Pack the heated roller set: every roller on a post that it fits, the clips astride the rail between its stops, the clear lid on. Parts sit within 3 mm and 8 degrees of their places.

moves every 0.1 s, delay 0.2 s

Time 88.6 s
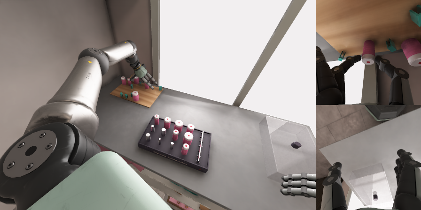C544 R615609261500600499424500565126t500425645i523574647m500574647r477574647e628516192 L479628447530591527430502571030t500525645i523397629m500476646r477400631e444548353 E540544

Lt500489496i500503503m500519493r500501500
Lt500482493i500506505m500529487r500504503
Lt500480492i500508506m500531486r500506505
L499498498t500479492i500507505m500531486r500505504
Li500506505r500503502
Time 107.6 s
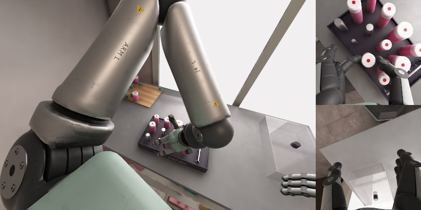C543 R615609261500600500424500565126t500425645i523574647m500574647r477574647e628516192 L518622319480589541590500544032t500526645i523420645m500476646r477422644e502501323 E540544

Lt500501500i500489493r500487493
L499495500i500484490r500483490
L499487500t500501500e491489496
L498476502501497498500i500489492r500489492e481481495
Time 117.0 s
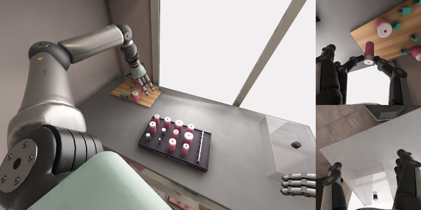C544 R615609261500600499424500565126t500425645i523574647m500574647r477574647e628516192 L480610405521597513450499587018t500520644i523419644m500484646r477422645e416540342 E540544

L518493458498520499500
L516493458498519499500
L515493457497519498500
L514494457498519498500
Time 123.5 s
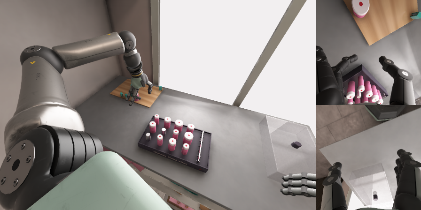C543 R615609261500600499424500565126t500425645i523574647m500574647r477574647e628516192 L480615393514598514585481550050t500535645i523399631m500467647r477402633e412542340 E540544

L483502551512508508500
L483503552512508508500
L484502552511509508500r500496496
L483502551510508508500
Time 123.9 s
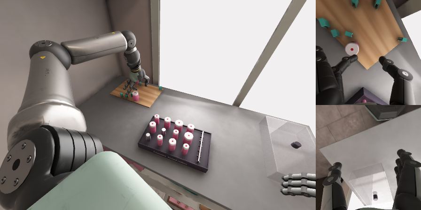C543 R615609261500600499424500565126t500425645i523574647m500574647r477574647e628516192 L473616416506596528592485535050t500535645i523399631m500467647r477402633e419539343 E540544

L483502552510508508500
L484502551510507508500
L484502551510506508500r500494494
L484503551509506507500
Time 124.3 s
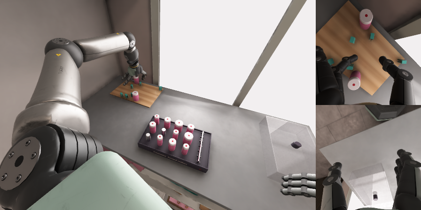C544 R615609261500600499424500565126t500425645i523574647m500574647r477574647e628516192 L464617442499591542598493520050t500535645i523399631m500467647r477402633e431539349 E540544

L486502543506505506500
L490502530504503504500r500496496
L495500517503502502500
hold
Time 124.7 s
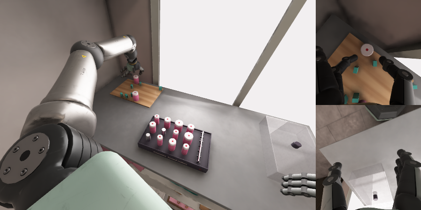C544 R615609261500600499424500565126t500425645i523574647m500574647r477574647e628516192 L458619460494586550599500512050t500535645i523399631m500467647r477401632e444543352 E540544

hold
hold
Lr500496496
hold
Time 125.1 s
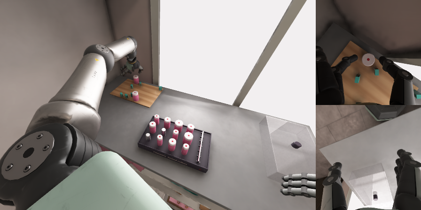C544 R615609261500600499424500565126t500425645i523574647m500574647r477574647e628516192 L457619465494585552599501510050t500535645i523399631m500467647r477402633e450546354 E540544

L501498498
L501498497
Lr500496496
L500498497
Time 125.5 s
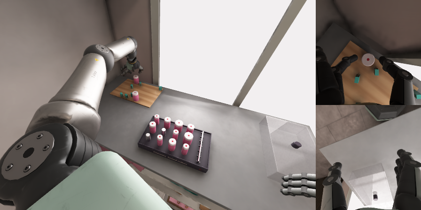C544 R615609261500600499424500565126t500425645i523574647m500574647r477574647e628516192 L457619465494585552599501510050t500535645i523399631m500467647r477402633e450546354 E540544

hold
hold
L499506497r500496496
L498513496
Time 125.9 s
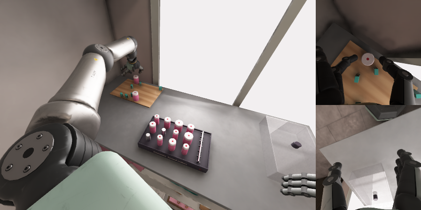C544 R615609261500600499424500565126t500425645i523574647m500574647r477574647e628516192 L457619465494585552599501510050t500535645i523399631m500467647r477402633e449545354 E540544

L498518497
L500517498t500498500m500502500r500495496
L501512498t500495500m500505500
L501506498
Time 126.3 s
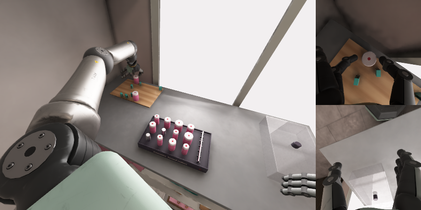C544 R615609261500600499424500565126t500425645i523574647m500574647r477574647e628516192 L457625464493585552599501510050t500535645i523399631m500467647r477402633e449548354 E540544

L500502498t500495500m500506500
Lt500495500m500506500
Lt500494500m500506500
Lt500494500m500506500
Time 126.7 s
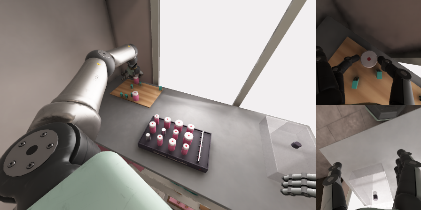C544 R615609261500600499424500565126t500425645i523574647m500574647r477574647e628516192 L457628464493585552599501510039t500530645i523399631m500473647r477398630e449550354 E540544

Lt500496499i500499499m500507498
Lt500488496i500501501m500519493r500502501
Lt500481493i500504504m500530487r500505504
Lt500478492i500507506m500532486r500508506
Lt500478492i500508506m500532486r500506505
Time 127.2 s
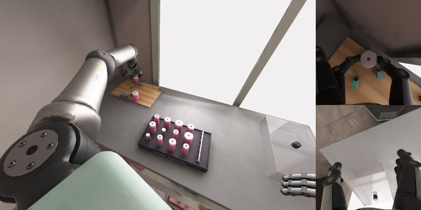C544 R615609261500600499424500565126t500425645i523574647m500574647r477574647e628516192 L457628464494585552599501510034t500528645i523400631m500476646r477400632e449550354 E540544

L500497497r500504503
Li500506504r500502501
Li500506504
Li500507504
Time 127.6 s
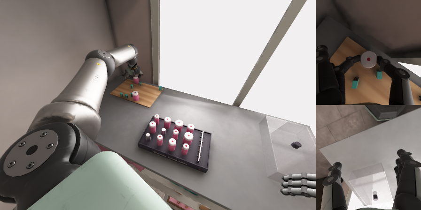C544 R615609261500600499424500565126t500425645i523574647m500574647r477574647e628516192 L457628464493585552599501510033t500527645i523407637m500476646r477410639e449550354 E540544

hold
L500494498i500504502
L500484498i500505502r500496497
L507475494
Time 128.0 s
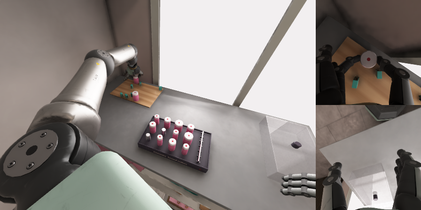C544 R615609261500600499424500565126t500425645i523574647m500574647r477574647e628516192 L457628464493585552599501510033t500527645i523415642m500476646r477415643e449550354 E540544

L521470487500499500500i500505502
L535474481500498500500i500504502
L544482477500497500500
L548489474500497500500
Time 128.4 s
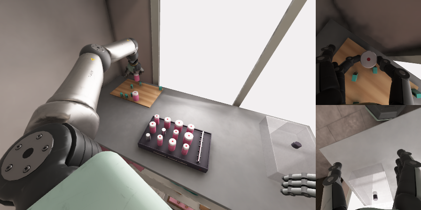C544 R615609261500600499424500565126t500425645i523574647m500574647r477574647e629516191 L461620462493585552599501511033t500527645i523419644m500476646r477416643e447544353 E540544

L548493473500497500500
L547495472499497500500
L546495471499497500500
L546494468500497500500
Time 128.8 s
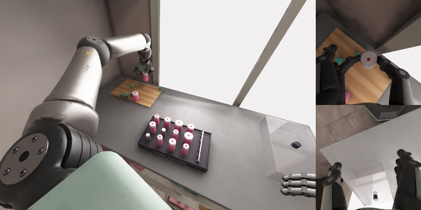C544 R615609261500600499424500565126t500425645i523574647m500574647r477574647e628516192 L483614451491585552599501516033t500527645i523422645m500476646r477416643e450538353 E540544

L544494467500497500500
L542494464500497500500
L540494461500496500500
L536493459499496500500
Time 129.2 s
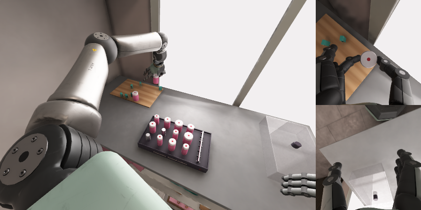C544 R614609261500600499424500565126t500425645i523574647m500574647r477574647e628516192 L500612439488585551598501520033t500527645i523422645m500476646r477416643e456536353 E540544

L532493456499496500500e522487496
L527494453500496499500e520479494
L521494450500496500500e520476492
L515494447499496500500e519471489
